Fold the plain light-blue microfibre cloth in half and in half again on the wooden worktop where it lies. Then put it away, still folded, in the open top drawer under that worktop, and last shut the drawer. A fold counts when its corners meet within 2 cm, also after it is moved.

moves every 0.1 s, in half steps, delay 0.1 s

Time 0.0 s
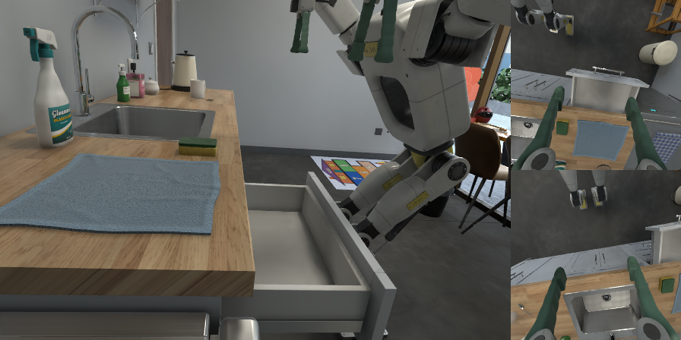C520 R538495545500600500508500400124e548415617 L558499420500600500508500400124e632412414

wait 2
L501500498
L500500496502498501500
L499500493501498503500
L500500491501496503500
L499500488503494504500
L497498488504494506500
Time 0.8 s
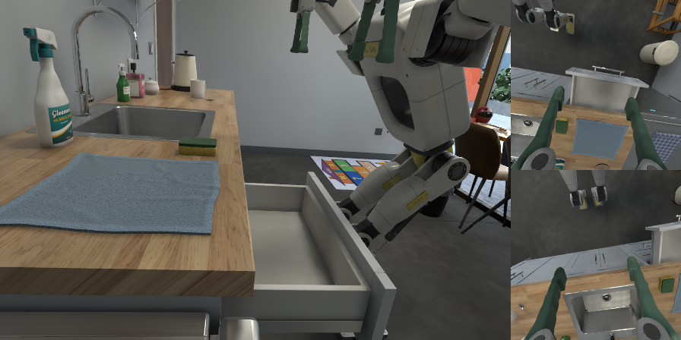C520 R538495545500600500508500400124e548415617 L558499418499600501510501400124e633413413

L498498486504494506500
L500500482504494506500
L499502479505492509500
L497502479505490509500
L496502476505490509500e521518488
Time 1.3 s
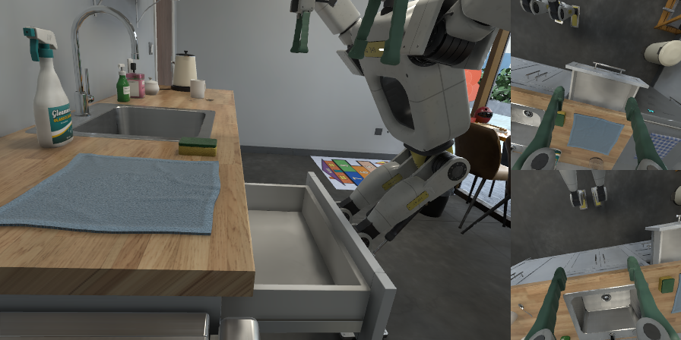C520 R538495545500600500508500400124e548415617 L558499414492600505516506401124e638417409

L497502474506490510500
L497506474507490508500
L497508474507490508500
L496510471508488511500
L494510471508488511500
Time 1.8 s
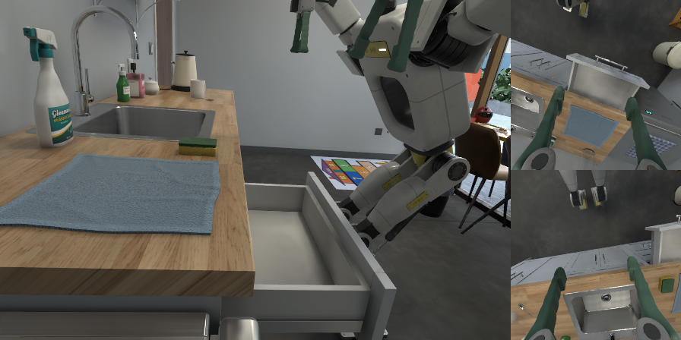C520 R538495545500600500508500400124e548415617 L557500407483598510524514404124e644424404

L493512472508488511500
L491514473510488511500
L490518475511488510500
L488522474511488510500
L485524475511488510500e511552477
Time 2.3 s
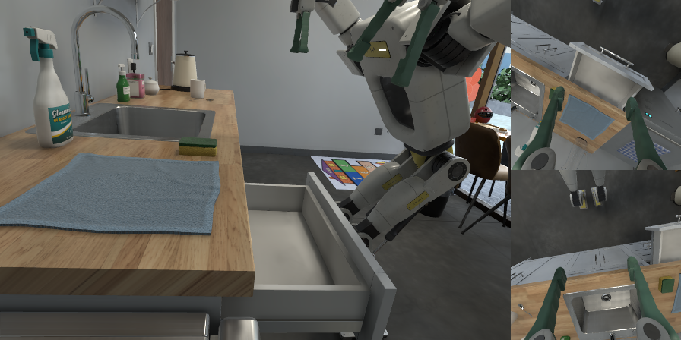C520 R538495545500600500508500400124e548415617 L555503399472594517533526409124e649436398

L482526478511490510500e503556475
L480526481511490510500e502556477
L476528486511490510500e499556479
L472530489512492508500e492554480
L469532491512492508500e487558480
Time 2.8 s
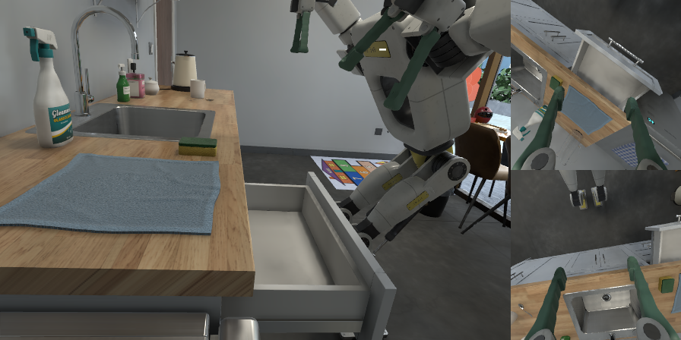C520 R538496545500600500508500400124e548415617 L549511394461589524539539417124e651451391

L465532494512492508500e485560481
L461532499511494505500e479554483
L456532503511496505500e469550485
L452532508511496505500e469550487
L448528511508496506500e465546490
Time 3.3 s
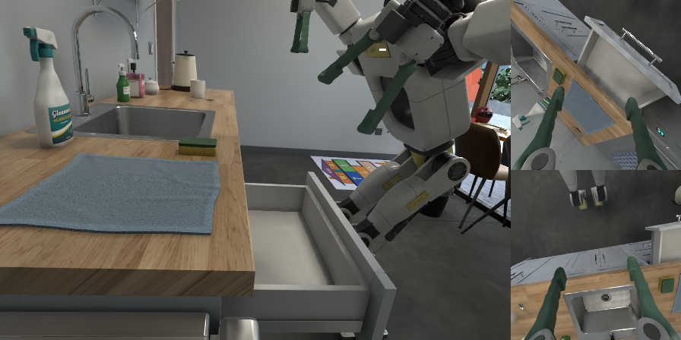C520 R538495545500600500508500400124e548415617 L540519393454583531541551424124e645466387

L447526514506498505500e460542492
L444522520507500503500e454534493
L440520522505500503500e449532495
L438516523503500504500e448530497
Re500500500 L438512528503500504500e446524501
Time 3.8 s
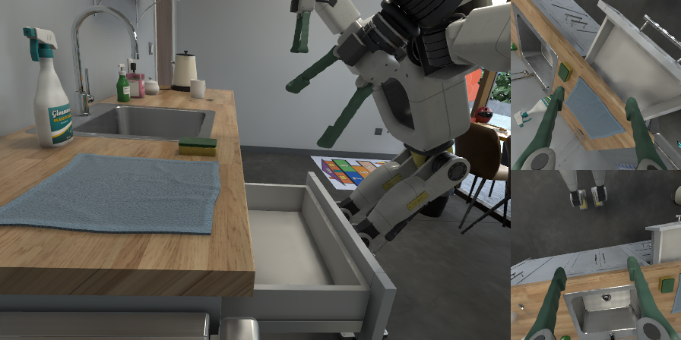C520 R538495545500600500508500400124e548415617 L524526397451579537539558429124e633477384

L437506529501502503500e445516503
L431502533e436508504
L430500535499502502500e435504506
L435496533496504503500e442500510
L440492533495504502500e442490510
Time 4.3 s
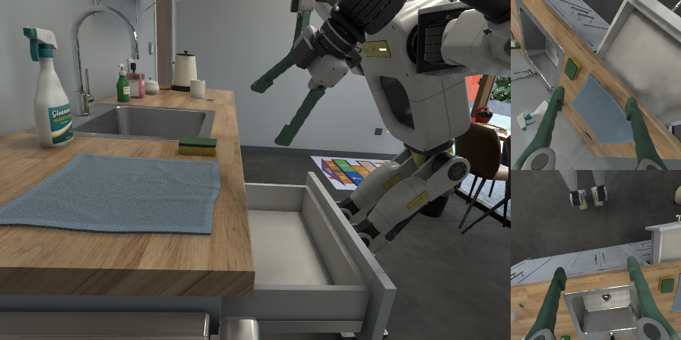C520 R538495545500600500508500400124e548415617 L507528405450578538537559429124e616481385

L442490532493502501500e443486512
L445490531491504500500e441484516
L449492528492504498500e440480518
L451492528491504496500e439470520
L457496526489502495500e447466523
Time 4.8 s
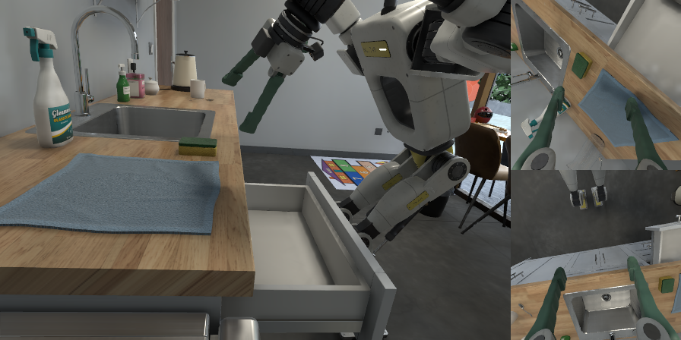C520 R538495545500600500508500400124e548415617 L491526414452580536534555424124e600477389

L465498521486502491500e446464525
L471500515486502491500e451460528
L479506507487502489500e456462527
L483504503487502489500e460462527
L490508497486500487500e462466528
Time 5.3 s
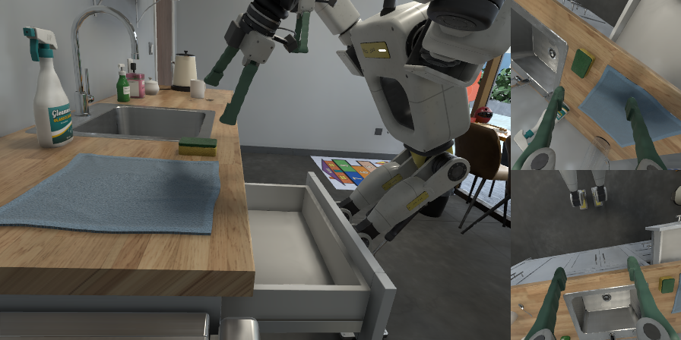C520 R538495545500600500508500400124e548415617 L482526418459587528536543417124e585467396

L495508493486500487500e466466528
L496504489486500489500e468466529
L501500485486498489500e474468527
L502498483487498489500e475466528
L502496481486498491500e479470525
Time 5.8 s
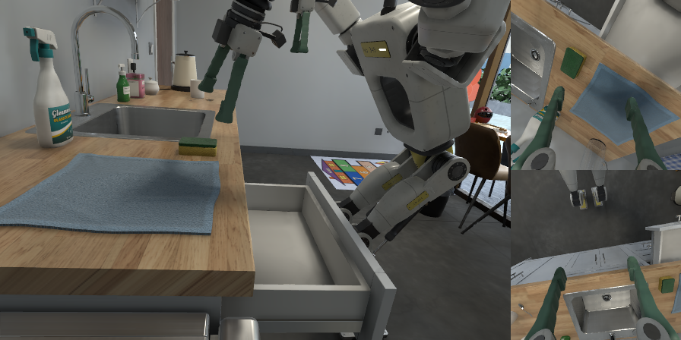C520 R538496545500600500508500400124e548415617 L481527416469594516540528413124e576458404

L502494477486498491500e481470526
L505492476488498492500e483468525
L504488478488498492500e486472524
L504486478487496494500e484476523
L504486478489496495500e485478522
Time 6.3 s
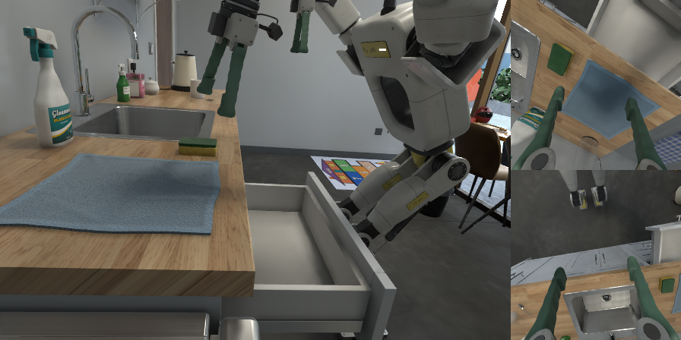C520 R538495545500600500508500400124e548415617 L481525410477597505543515411124e571450411

L504484478489496495500e490478520
L503484479491498496500e490480520
L505484480491498496500e491482518
L504484482491496496500e491484518
L503486484493496497500e496486513
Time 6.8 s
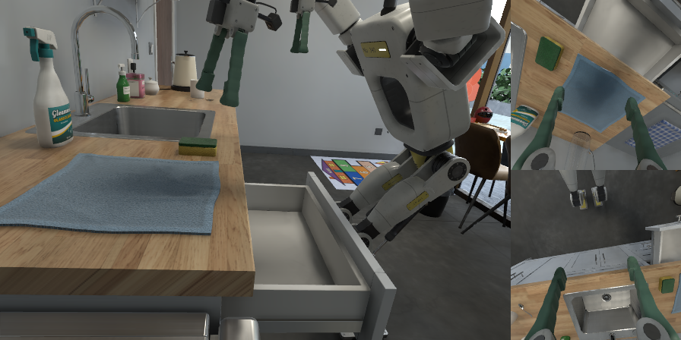C520 R538496545500600500508500400124e548415617 L483521404481598496546505411124e568444416

L502488486494498499500e497486510
L502488487496498500500
L502490492496498498500
L501492494
L500496496498500499500
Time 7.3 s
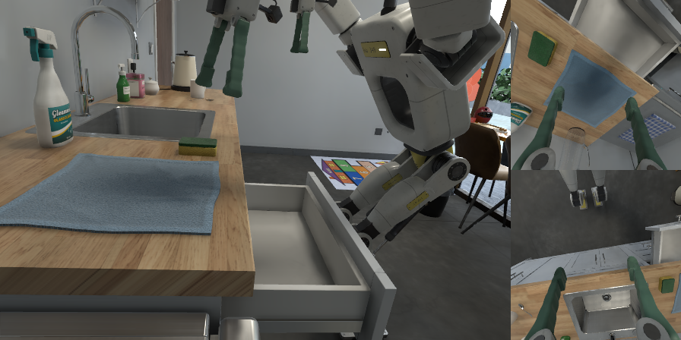C520 R538495545500600500508500400124e548415617 L483517401483598490549500413124e567441419

hold
hold
L498504499500500500497
L481522498499504502500
L460542492498510504493
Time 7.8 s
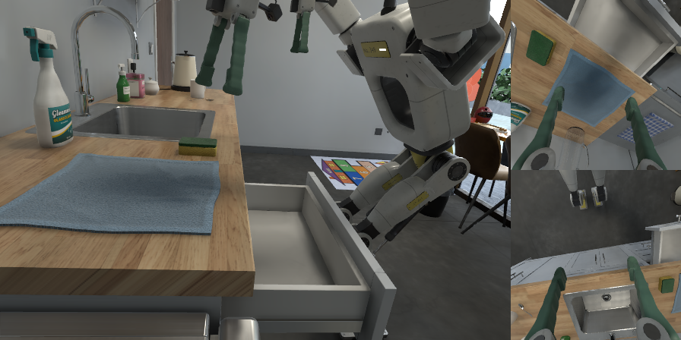C520 R538495545500600500508500400124e548415617 L483517400484598490549499413124e567441419

L443564486498514504500
L430576484497516505495
L426582484499516506500
L426582482499516506500e437572556
L440586487497514505500e444584551
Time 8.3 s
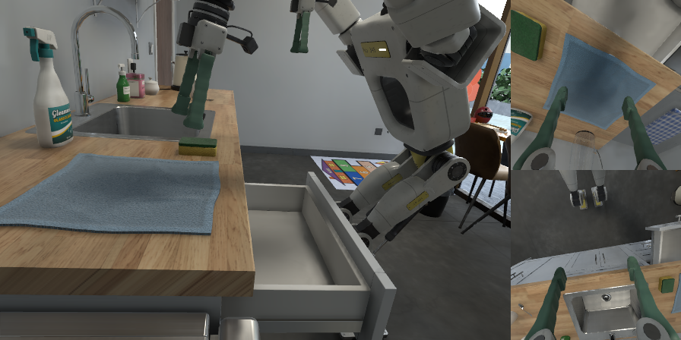C520 R538495545500600500508500400124e548415617 L468534397479597491537500407112e554455428

L458586491497512505500e464586534
L478576491e483564512
L490552493498500504497
L498528499499500502500
hold
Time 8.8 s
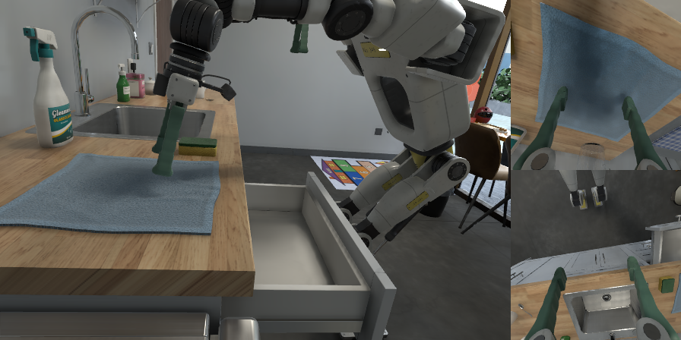C520 R538496545500600500508500400124e548415617 L459554394476597492530499405112e545473436

hold
hold
hold
hold
hold
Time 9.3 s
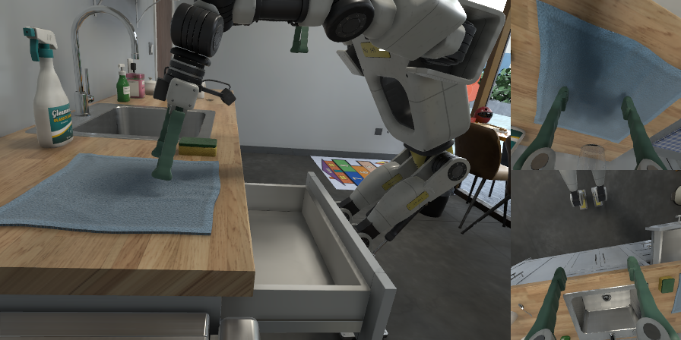C520 R538495545500600500508500400124e548415617 L458555394475597492530500404109e545473435

L500500500
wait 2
L500504500
L500508500
L500510500
L500510500
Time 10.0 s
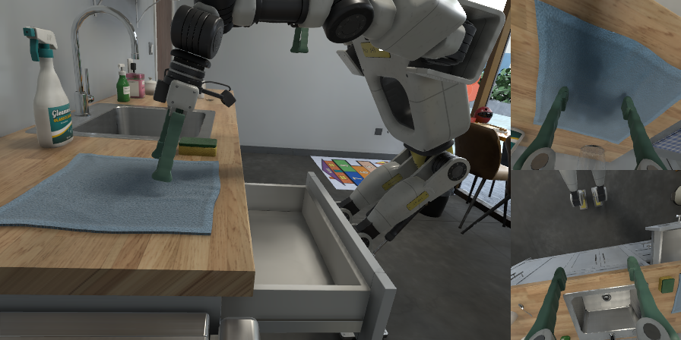C520 R538495545500600500508500400124e548415617 L458556394475597492530500404109e545474435

L500510500
L500510500
L500508500
L500508500
L500508500
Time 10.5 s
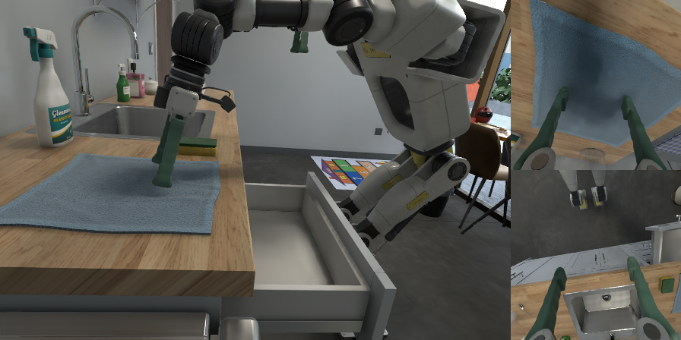C520 R538495545500600500508500400124e548415617 L458559394475597492530500404109e545475435

L500510500
L500510500
L500510500
L500508500
L500508500
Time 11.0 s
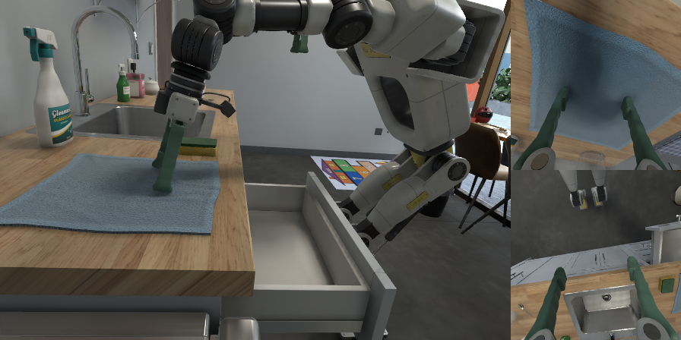C520 R538495545500600500508500400124e548415617 L459561394475597492530500404109e545477435

L500510500
L500514500
L498502499
hold
L498502499
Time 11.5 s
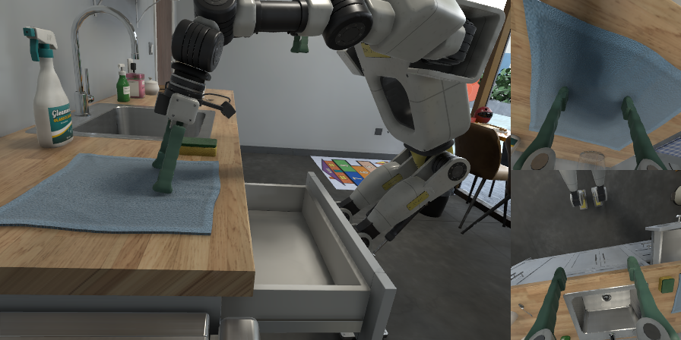C520 R538495545500600500508500400124e548415617 L458561394475597492529500404109e545477435

hold
hold
L500502500
hold
L500506500
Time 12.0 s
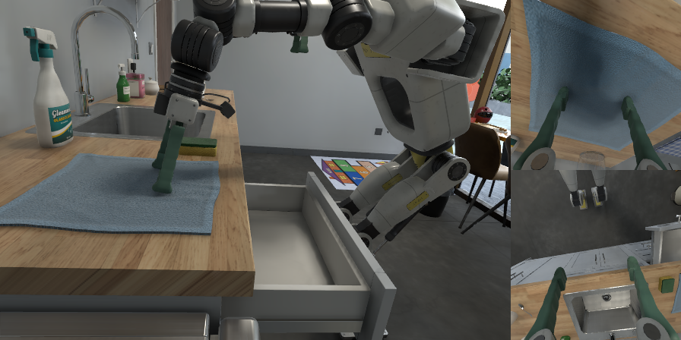C520 R538495545500600500508500400124e548415617 L458562394475597492530500404109e545477436

L502512501
L511514501
L521514501
L537514502
L547512503e551488422
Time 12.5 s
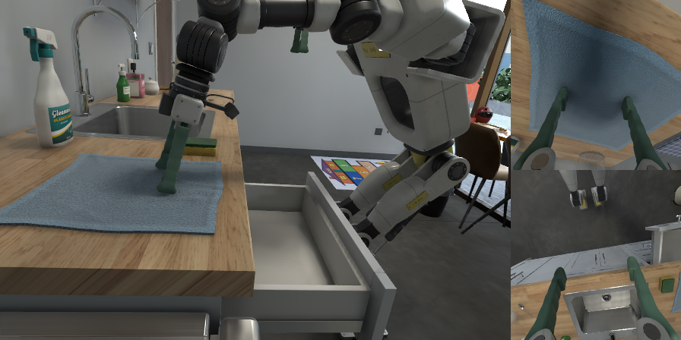C520 R538495545500600500508500400124e548415617 L461562395474596492530500404110e548475431

L546512502
L535510501
L521492501
L511472496501500498490
L514454476500492500500
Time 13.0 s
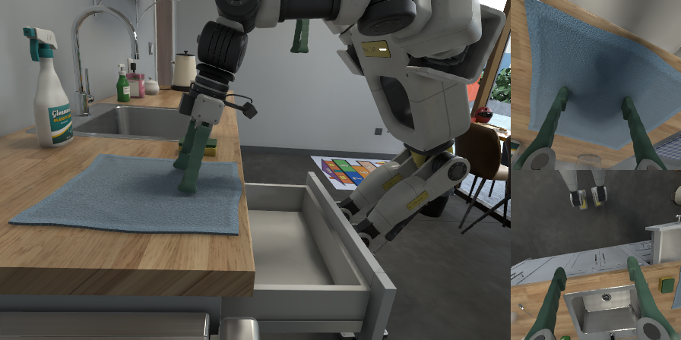C520 R538496545500600500508500400124e548415617 L470560396475596492530500404109e559471416

L531448450500482500472
L544462428501474498500
L551480413501470498460
L553490408500468500460
L553492408500468500460
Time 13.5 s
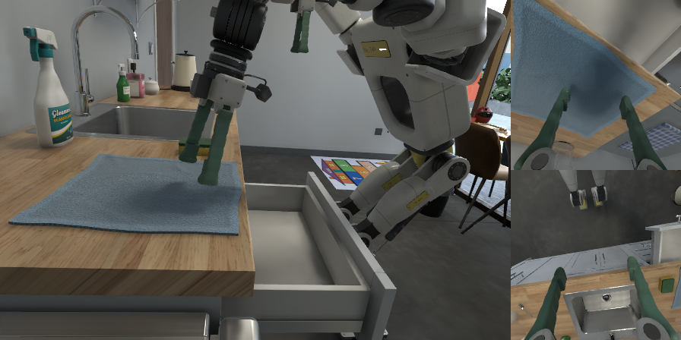C520 R538495545500600500508500400124e548415617 L480551378477597487549500413095e564467411

L553492408500468500460e518496486
L552492410498468499460
L549502417498470499472
L545518426498472499500
L525530452500484500500
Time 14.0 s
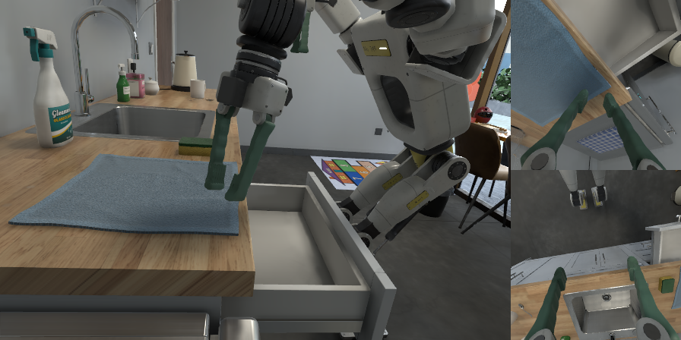C520 R538496545500600500508500400124e548415617 L494550355482597482572500431032e569468407

L509538482
L501526498498498499500
hold
hold
hold
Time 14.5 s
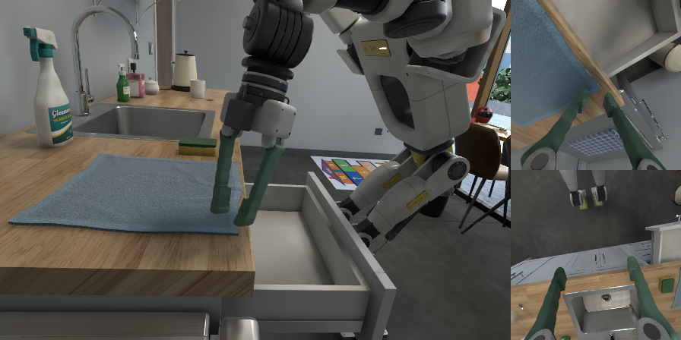C520 R538495545500600500508500400124e548415617 L496556351483597480576500435032e568472407

L496514498500502500500
L492526498
L494526499
L496518500
L498512499
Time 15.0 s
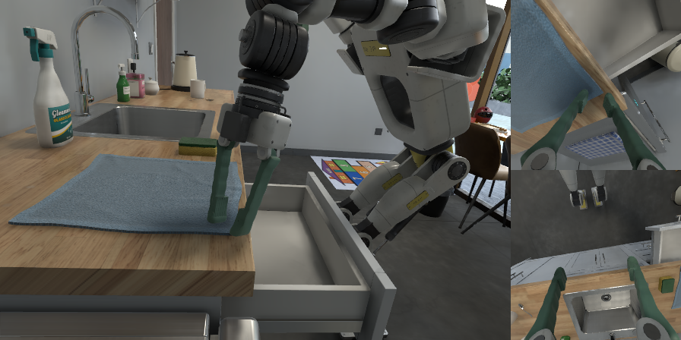C520 R538496545500600500508500400124e548415617 L495560350483597481575500434032e566475409

L500510500
L500508500
L501508498500500500468
hold
L501510498
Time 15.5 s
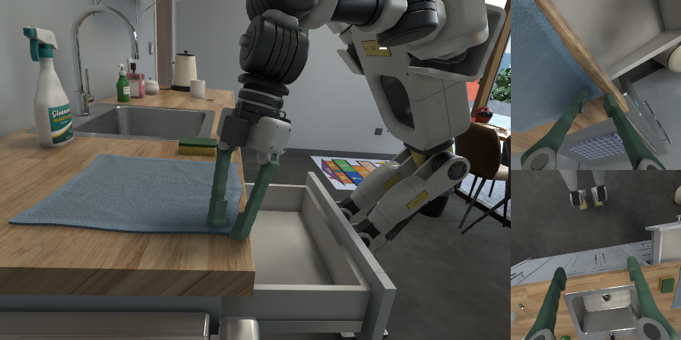C520 R538495545500600500508500400124e548415617 L495561350482597481575501434032e566476409

L500512500
L504512497
hold
L504510497
hold
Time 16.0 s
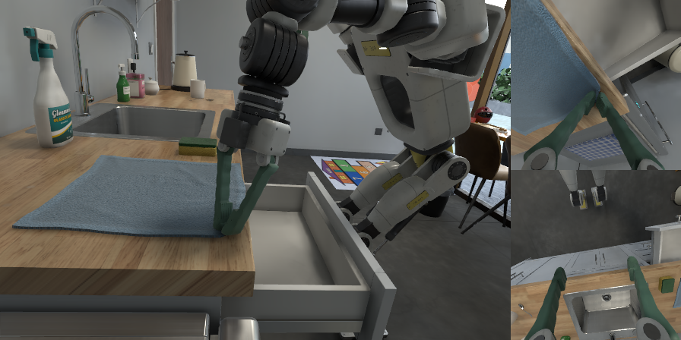C520 R538495545500600500508500400124e548415617 L495562351482597481575501434003e566476409

L501506498
L496488503501502498500
L489466510
L478444523500506500500
L470432534500508500500
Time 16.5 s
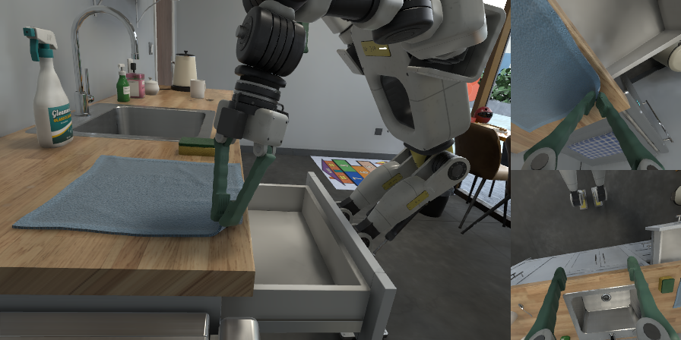C520 R538496545500600500508500400124e548415617 L493557352482597481574501433003e564475410

L466432543500510500500
L461436548500510500500e472466535
L460444552502512501500e469472541
L457448557502514501500e464478547
L455454561502514501500e465482550
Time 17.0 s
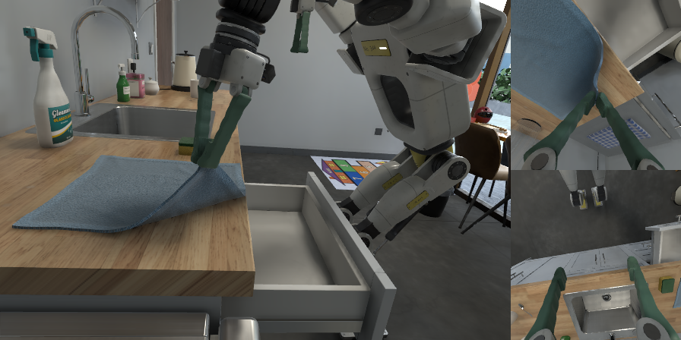C520 R538495545500600500508500400124e548415617 L483540364480597484567502426002e557466419

L453456564502516501500e471480546
L453462566502518501500e487470531
L457472570503518499500e493466523
L466482575504520502500e505472507
L473490578504522502500e516472485
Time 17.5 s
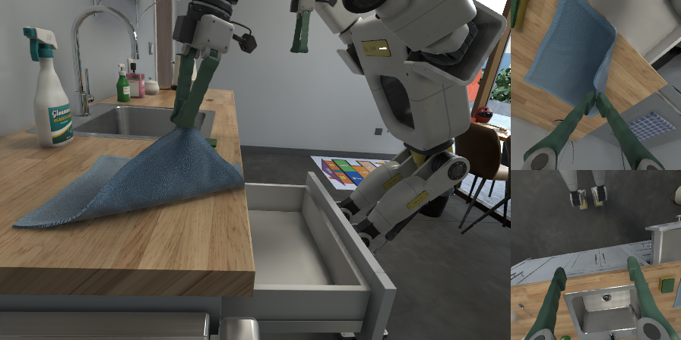C520 R538495545500600500508500400124e548415617 L471530383478597489555503416002e551459429

L486496571504522502500e527476471
L497502556504520502500
L499498530
L500500509502504501500
hold
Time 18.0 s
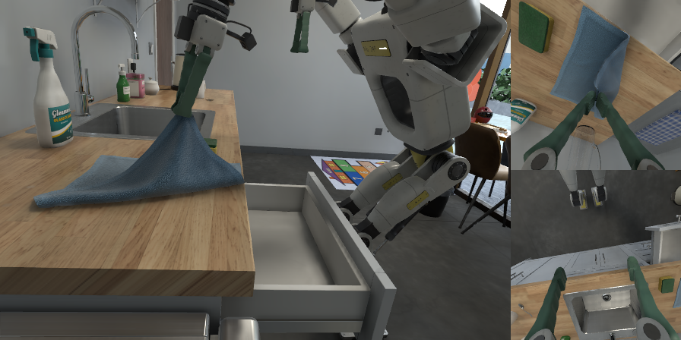C520 R538495545500600500508500400124e548415617 L468529397475597494541505409002e556454424

L500502500
hold
hold
L518500504498512499500
L536502508496524498500
